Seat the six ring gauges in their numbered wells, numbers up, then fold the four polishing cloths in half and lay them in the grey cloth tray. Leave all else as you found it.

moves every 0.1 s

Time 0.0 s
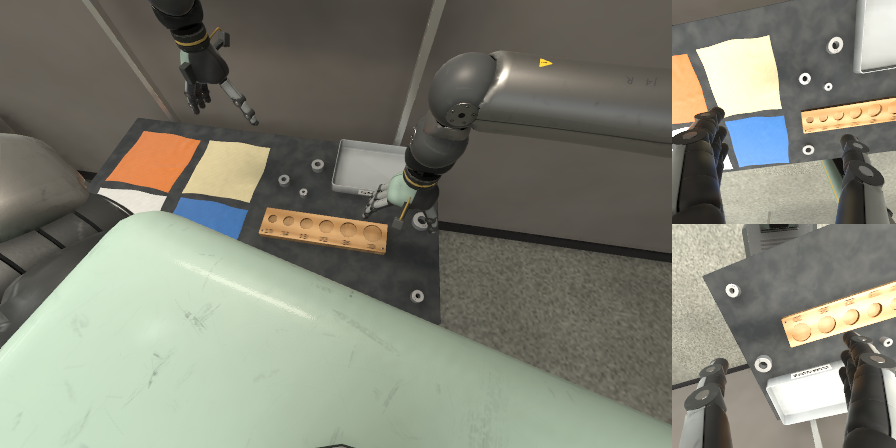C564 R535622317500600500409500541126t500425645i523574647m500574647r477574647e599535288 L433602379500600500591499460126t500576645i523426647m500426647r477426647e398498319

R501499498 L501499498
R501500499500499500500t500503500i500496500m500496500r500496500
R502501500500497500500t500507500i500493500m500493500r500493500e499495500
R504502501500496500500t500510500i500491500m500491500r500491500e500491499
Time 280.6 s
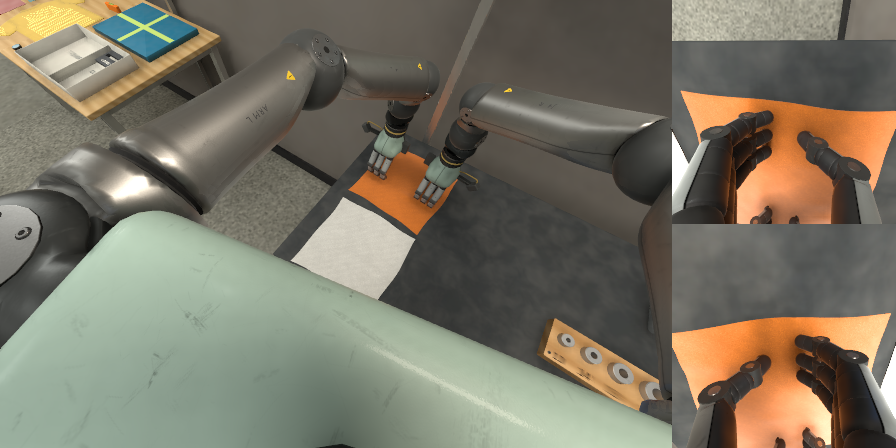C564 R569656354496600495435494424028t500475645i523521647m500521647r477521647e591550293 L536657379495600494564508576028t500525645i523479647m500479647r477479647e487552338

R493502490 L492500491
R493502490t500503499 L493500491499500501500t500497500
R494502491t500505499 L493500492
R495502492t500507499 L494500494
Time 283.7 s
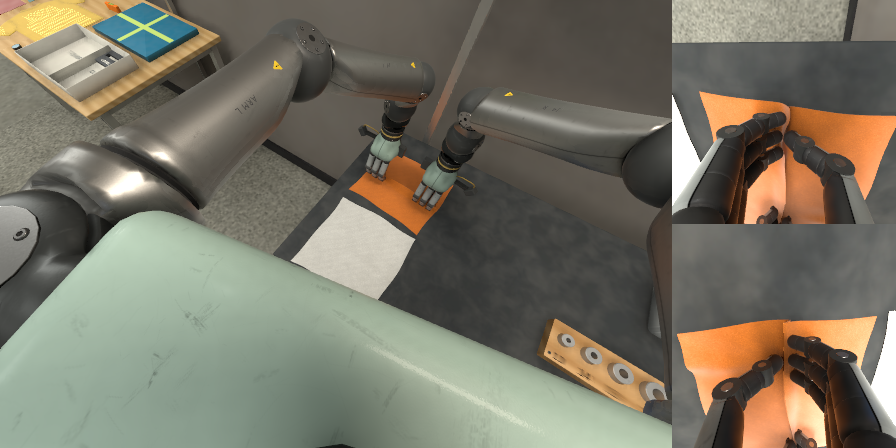C564 R567657351495600495436493424002t500491644i523512647m500511646r477511647e593550292 L533657375494600493564510576000t500509644i523493646m500491646r477493646e484551340

hold
Rm500496499
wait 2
Rt500499500i500508500m500508500r500508500
hold
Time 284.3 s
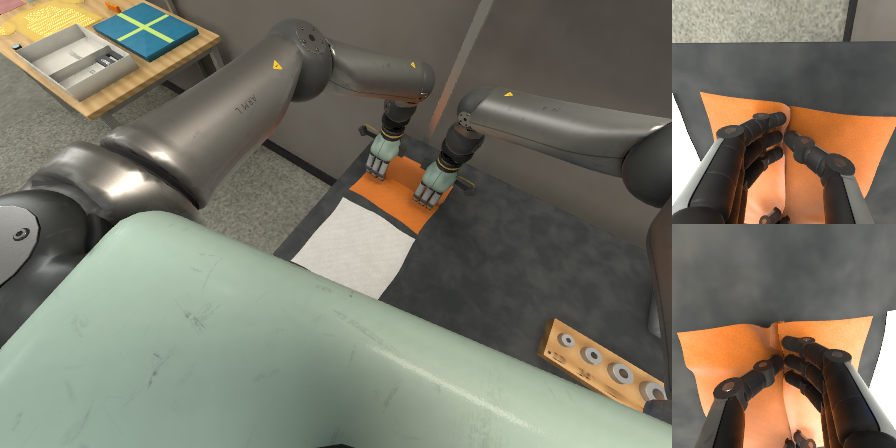C564 R566657351495600495436493424000t500491644i523508646m500509646r477508646e593550292 L533657375494600493564510576000t500509644i523493646m500491646r477493646e484551340

Ri500508501m500509501r500509501
Ri500508501m500507501r500508501
hold
hold
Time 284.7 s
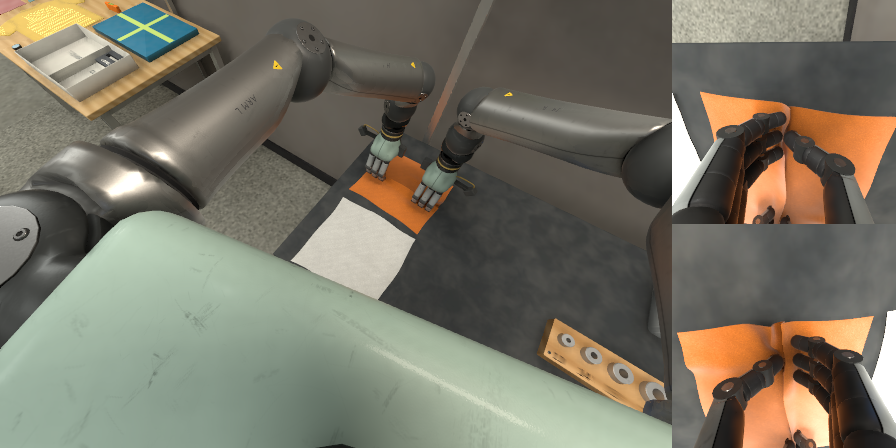C564 R566657351495600495436493424010t500491644i523518647m500518647r477518646e593550292 L533657375494600493564510576000t500509644i523493646m500491646r477493646e484551340

hold
hold
hold
R498500497
R497500496
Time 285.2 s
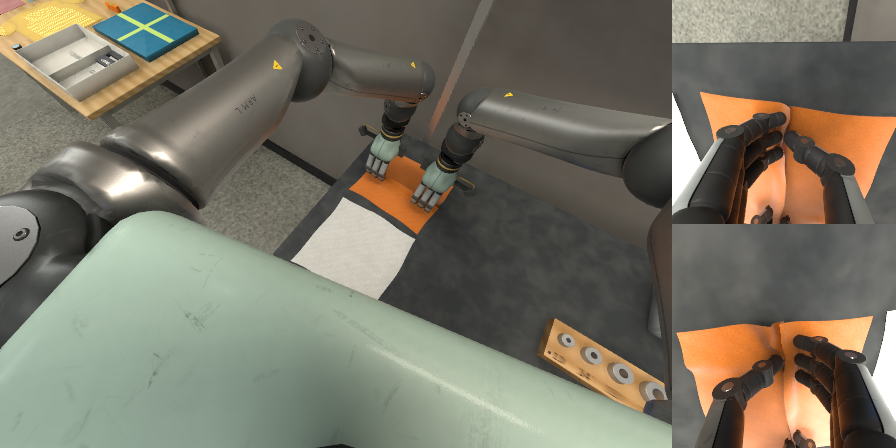C564 R566657350495600495436493424012t500490645i523519647m500519647r477519647e593550292 L533657375494600493564510576000t500509644i523493646m500491646r477493646e484551340

R496500494
R495500493
R495501493t500501500
R496501494
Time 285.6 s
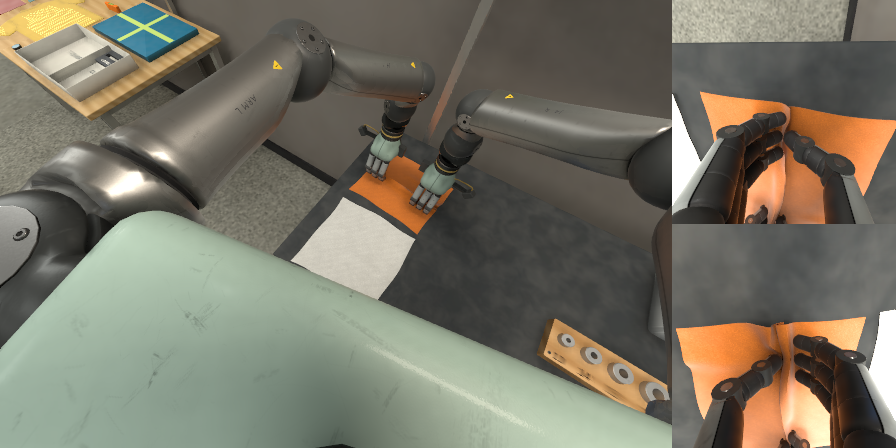C564 R565657349495600495435493424013t500488645i523519647m500519647r477519647e594550292 L533657375494600493564510576000t500509644i523493646m500491646r477493646e484551340

hold
R498501497
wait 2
Rt500506498i500491500m500490499r500492500
hold
Ri500491499m500490498r500491499
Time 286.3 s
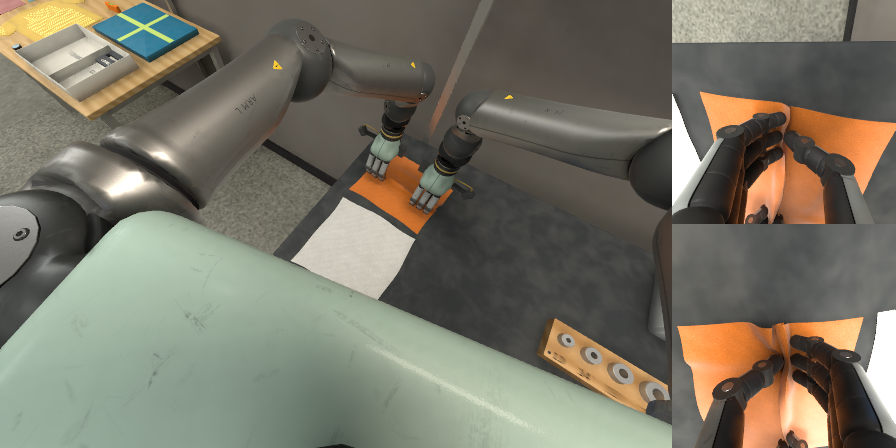C564 R564657348495600495436493424004t500491644i523514647m500513646r477514647e594550291 L533657375494600493564510576000t500509644i523493646m500491646r477493646e484551340

Rt500503499i500492498m500491498r500492499
hold
hold
hold
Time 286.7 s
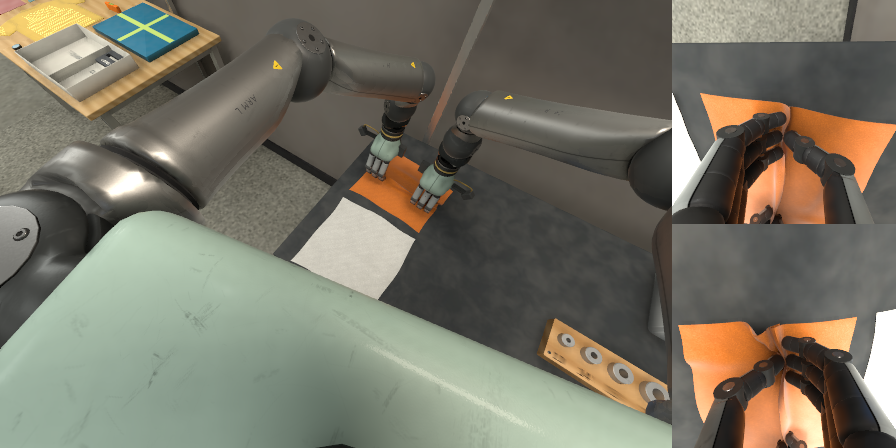C564 R564657348495600495436493424000t500491644i523506645m500509646r477507646e594550292 L533657376494600493564510576000t500509644i523493646m500491646r477493646e484551340

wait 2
R499497499 L499496498
R499492499 L499492498
R500487499 L499487499
R500483498 L499483498
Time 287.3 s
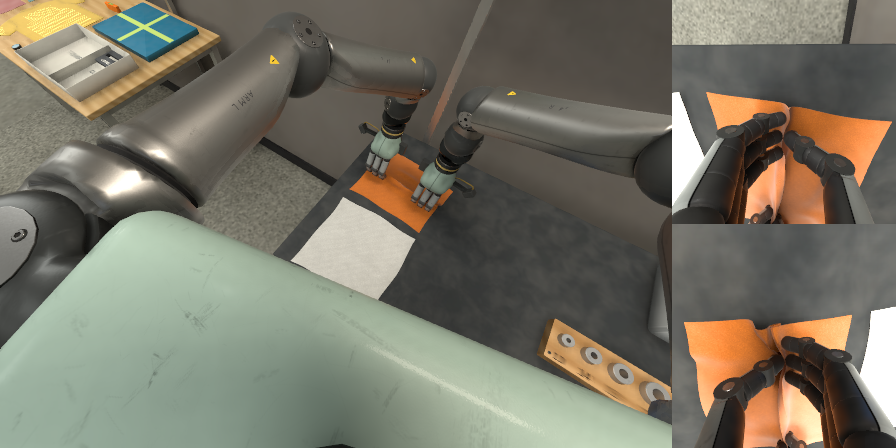C564 R564654348495600495436493424000t500491644i523506645m500509646r477507646e595548291 L533654375494600493564510576000t500509644i523493646m500491646r477494646e483549340

R500479498 L499479498
R500476499 L499476498
R500472500500499500500 L498472498501499500500
R501468501502497499500 L497468497502497499500
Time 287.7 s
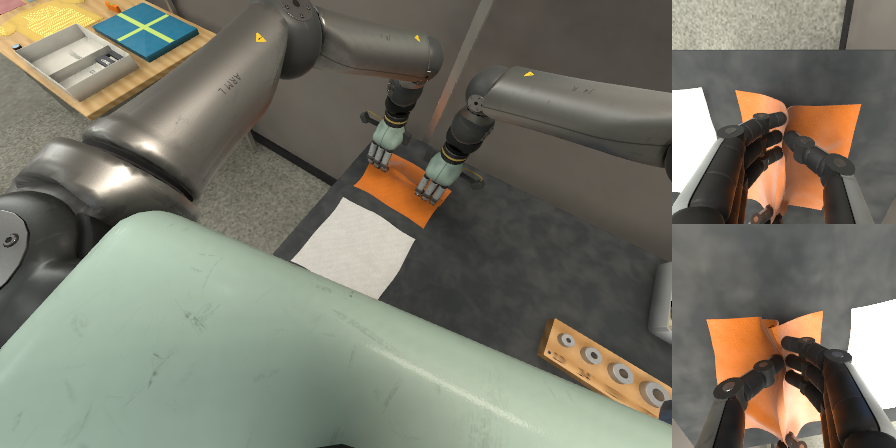C564 R564644348495600495436493424000t500491644i523506645m500509646r477507646e597542290 L533644375494600494564509576000t500509644i523493646m500491646r477494646e480542342

R503466504505494497500 L496467496505494498500
R506466507507491496500e503474495 L497466496508491496500
R509466512508489496500 L499466498508490496500
R512468517508489496500 L502467502508489496500
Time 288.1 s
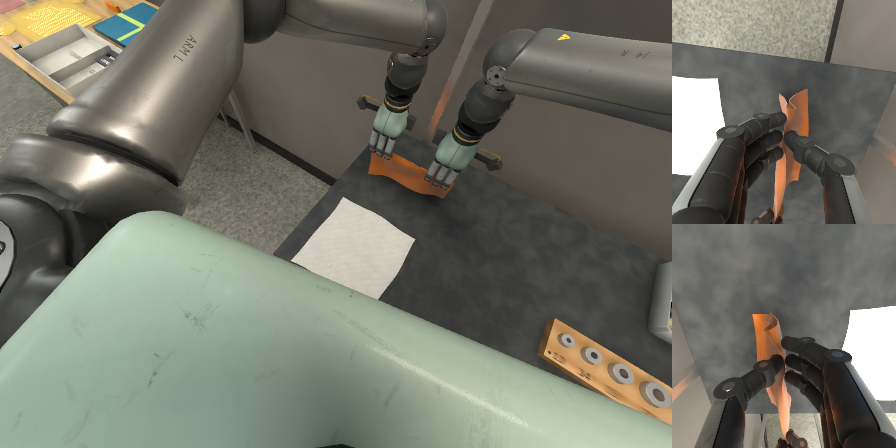C564 R568629352500600504446504416000t500491644i523506645m500509646r477507646e599531287 L533629375499600503554498584000t500509644i523493646m500491646r477494646e469532345

R515472523508490496500 L507472507508489496500
R518477527508490496500 L510477511509490496500
R519481530509489496500 L512481514509490496500
R520485531509489496500 L514484516509490496500
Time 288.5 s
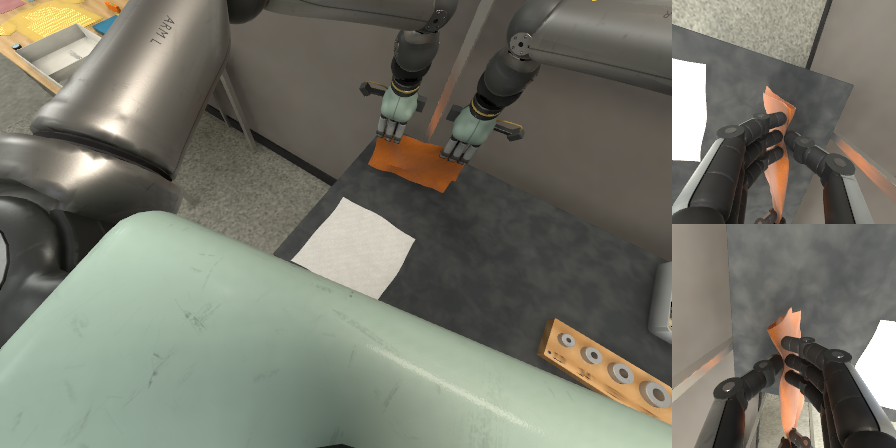C564 R575618364505598517461517410000t500491644i523506645m500509646r477507646e599525286 L537618380504599517539483590000t500509644i523493646m500491646r477494646e467527345

R520487532508490497500 L515487516509490496500
R519489530508491497500 L514489514508491496500
R516491526507492497500 L512491513507492496500
R512493520506494497500 L510493510506493497500
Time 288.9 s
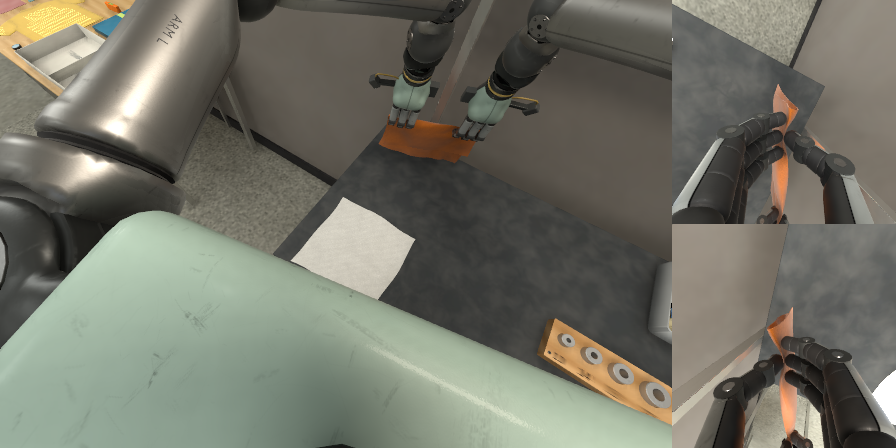C564 R584614378506596528475529408000t500491644i523506645m500509646r477507646e597524287 L543614387506596529525471592000t500509644i523493646m500491646r477494646e471526343

R508494515505495498500 L507494507504495498500
R506496509504497498500 L505496504503497499500
R503497504502499499500 L502497502502498499500
hold
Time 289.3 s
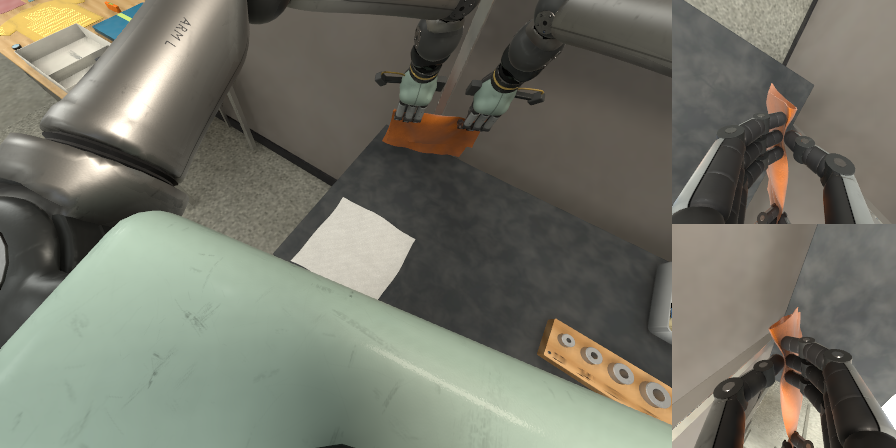C564 R587612383507594533481534408000t500491644i523506645m500509646r477507646e596525287 L546612390507594533519466592000t500509644i523493646m500491646r477494646e474526342

hold
hold
hold
hold
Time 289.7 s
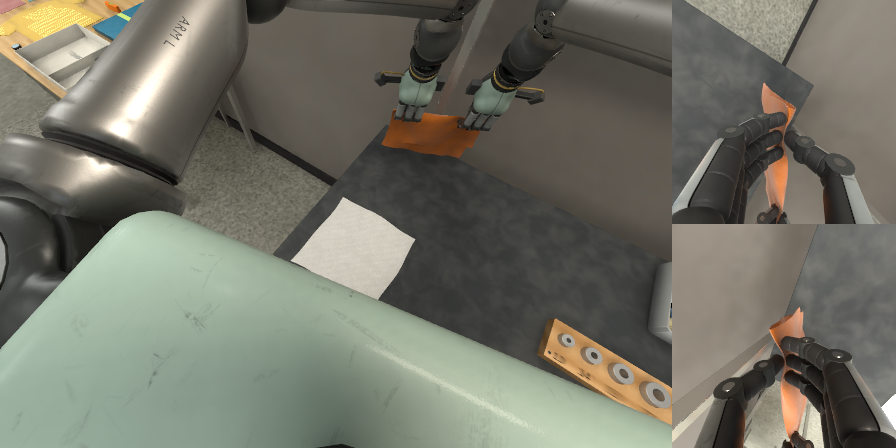C564 R587612383507594534481534408000t500491644i523506645m500509646r477507646e596525287 L546612390507594533519466592000t500509644i523493646m500491646r477494646e474526342

hold
hold
R499500498
hold
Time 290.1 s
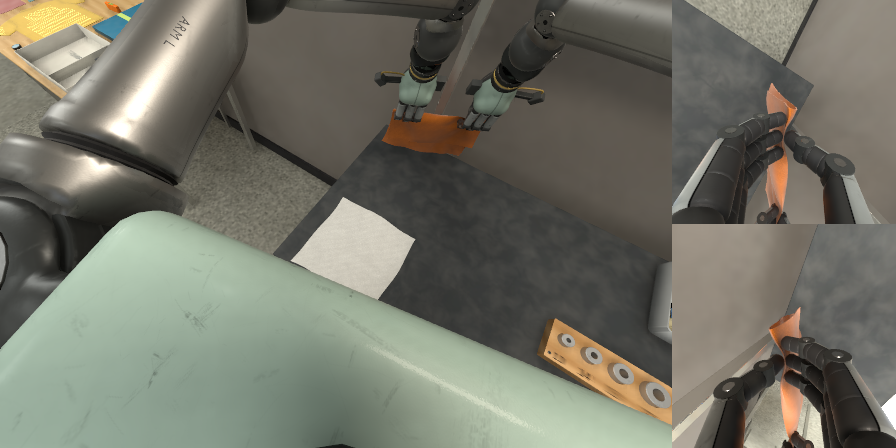C564 R587612383507594534481534408000t500491644i523506645m500509646r477507646e596525287 L546612390507594533519466592000t500509644i523493646m500491646r477494646e474526342

R499499499
hold
hold
R499499498
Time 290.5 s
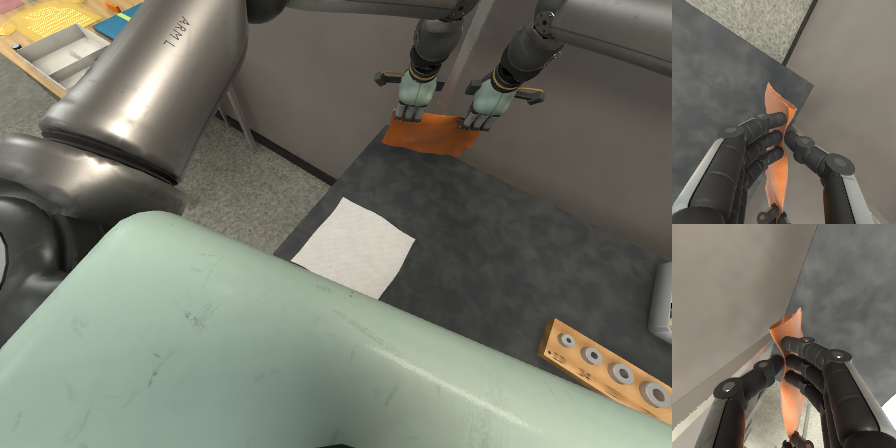C564 R587612383507594534481534408000t500491644i523506645m500509646r477507646e596525288 L546612390507594533519466592000t500509644i523493646m500491646r477494646e473526342

hold
hold
hold
hold
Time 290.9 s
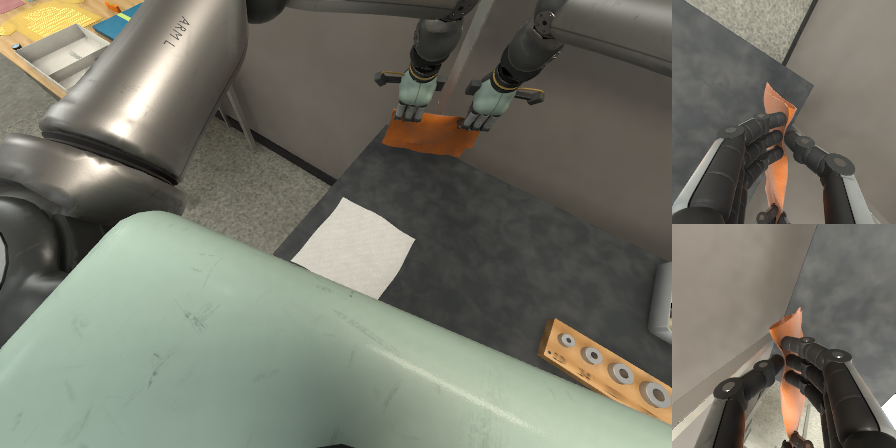C564 R587612383507594534481534408000t500491644i523506645m500509646r477507646e596525287 L546612390507594533519466592000t500509644i523493646m500491646r477494646e473526342

hold
hold
hold
hold
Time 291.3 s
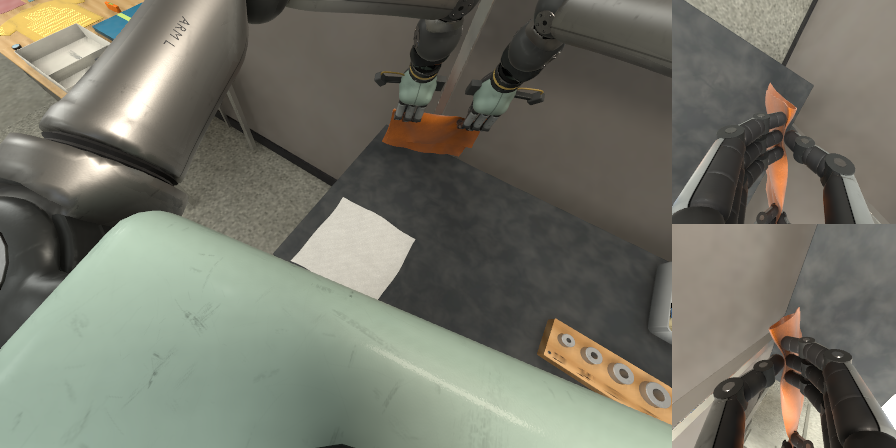C564 R587612383507594534481534408000t500491644i523506645m500509646r477507646e596525287 L546612390507594533519466592000t500509644i523493646m500491646r477494646e473526342

hold
hold
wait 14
R499498495 L499499495
R499498490499500500500 L499498490499501500500
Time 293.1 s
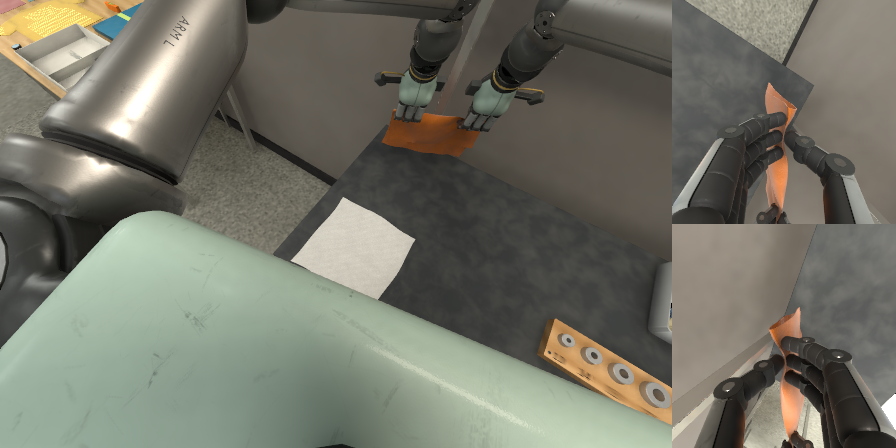C564 R586612382507594533481534408000t500491644i523506645m500509646r477507646e597524287 L546612389507594533519466592000t500509644i523493646m500491646r477494646e473526342

R499497484498500500500 L499497485
R498497479498501501500e508493493 L499497480498501500500e502492498
R499496474497501501500 L499496475497501501500e504485495
R499495469496501501500 L499495472496501501500e502488496
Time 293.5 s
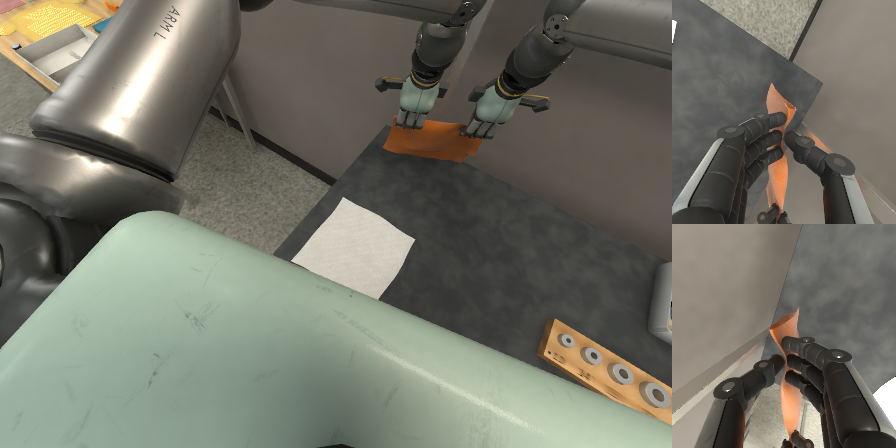C564 R586611374507595530480531407000t500491644i523506645m500509646r477507646e601521283 L546611381507595530521469593000t500509644i523493646m500491646r477494646e472522341

R499495468496501501500 L499496470496501501500e502489496
R499496469496501501500 L499496470496501501500e502490496
R498496468496501501500 L499496470496501501500e501493497
R498495470496501500500 L498496472496501501500e500495498
